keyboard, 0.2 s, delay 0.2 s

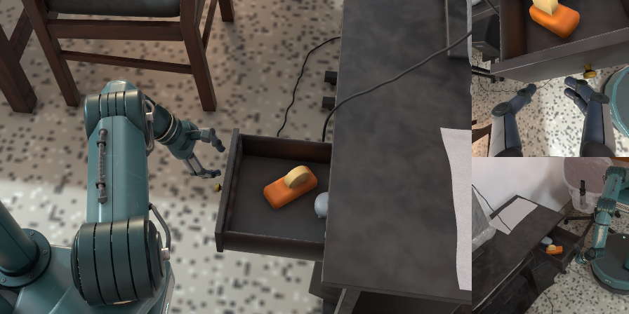R -69 1088 663, 64 76 -4, -26 17 -95, 40, tips 0 -27 122, 10 27 123, -10 27 123. Camera 1138, -2 85 52, 100 3 0

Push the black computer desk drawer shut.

> d21 s4
